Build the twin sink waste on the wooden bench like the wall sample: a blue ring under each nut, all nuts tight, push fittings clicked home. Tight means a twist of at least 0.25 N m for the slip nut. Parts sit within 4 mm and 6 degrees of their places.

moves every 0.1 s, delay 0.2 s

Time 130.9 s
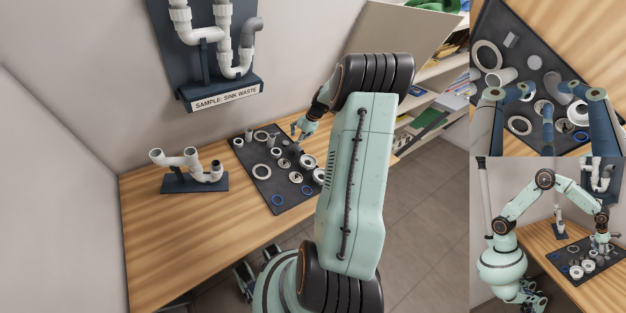C551 R581649400493598516560517422049t500466646i528516646m472516646e559540322

R500503500
R500508499
R500515499
R500522500
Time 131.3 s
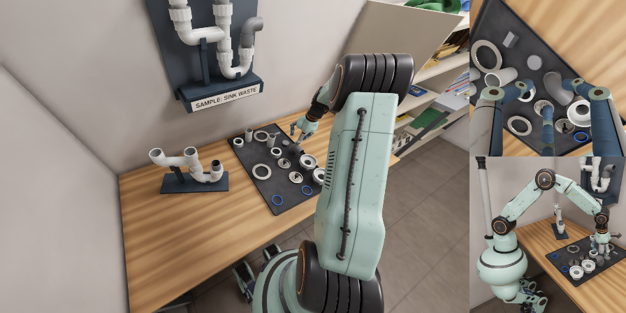C551 R581651399493598516560517422053t500465647i530517647m471517646e559541323

R500526500
R500527500
R500526499
R500525499
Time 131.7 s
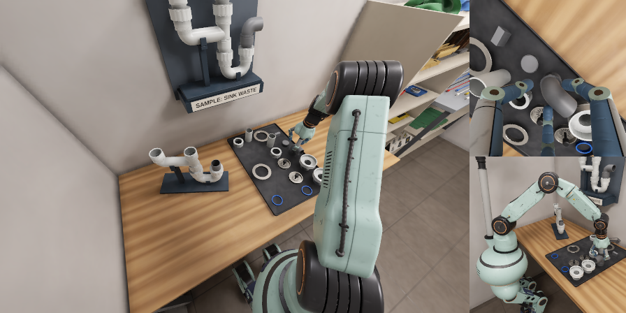C551 R581661399492598516560517422053t500465647i530517647m470517646e560546327

R500521500
R500516500
R500509500
hold
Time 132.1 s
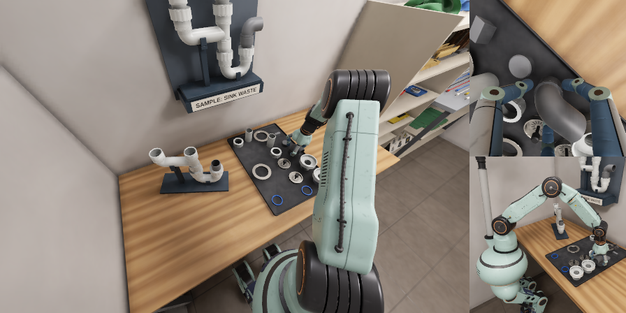C551 R581670399493598516560517422053t500465647i530517647m470517646e561551330

hold
hold
Rt500506500i496498500m504498500
hold
Rt500506500i495497500m504498500
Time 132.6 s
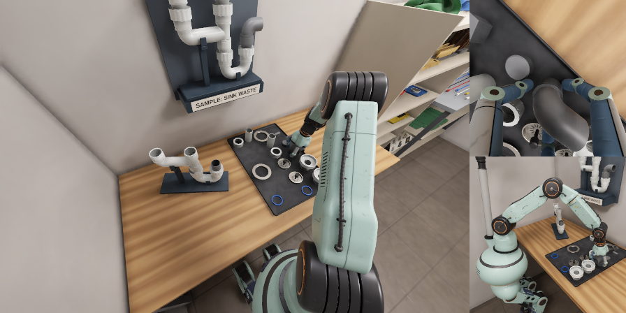C551 R581671399493598516560517422052t500466647i529517647m471517646e561552330

Rt500506500i495497500m504497500
Rt500508497i491495496m509495497
Rt500521490i474485486m525485487
Rt500532482i462478473m538478473
Rt500534480i460476469m541476469
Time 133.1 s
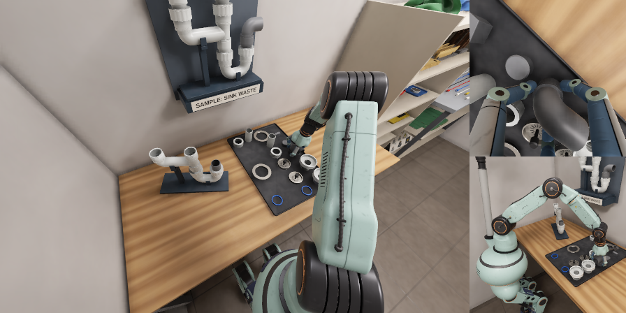C551 R581671399493598516560517422043t500472647i526515647m474515647e561551330

R500497500t500533481i460477470m541477470
R500492500t500532482
R500485500
R500478500
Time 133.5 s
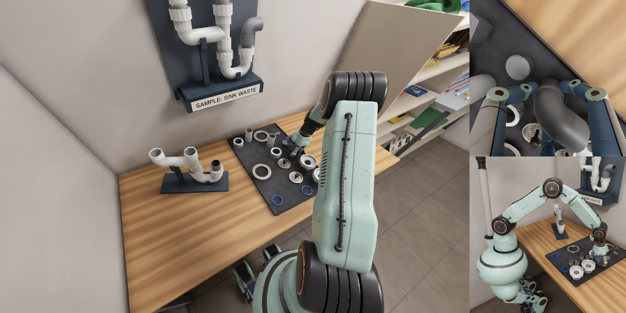C551 R581670399493598516560517422040t500474645i525515646m474515646e561551330

R495474497
R486474492499498500500
R474475487499495500500
R464476481499490499500
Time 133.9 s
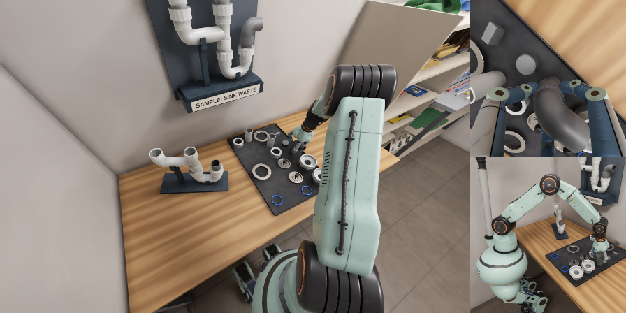C551 R579661398493598516560517422040t500474645i525515646m474515646e558544325

R459477478499486499500
R457479477499483500500
R457481477499482500500
R456482476499482500500
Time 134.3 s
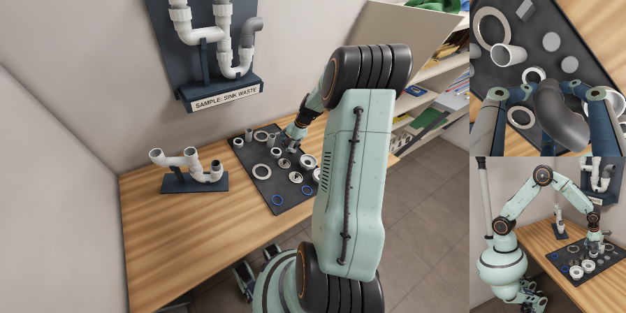C551 R563651390491599514573516433040t500474645i525515646m474515646e549533316

R455482476498482500500m542478470
R455483476498481500500
R456484476499482500500
R456485476499482501500
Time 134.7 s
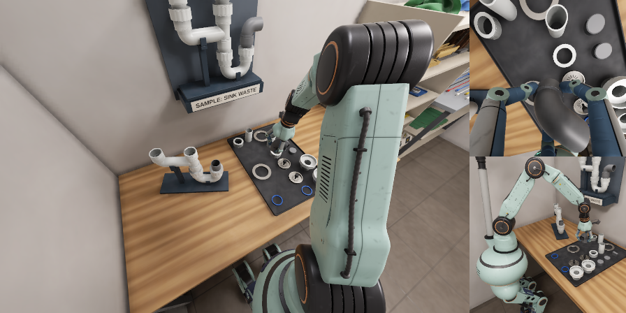C551 R544643380489599510588514455040t500474645i525515646m475515646e541525307

R456485476499482501500
R454485476500482501500
R455487476500482501500
R455488475499482502500
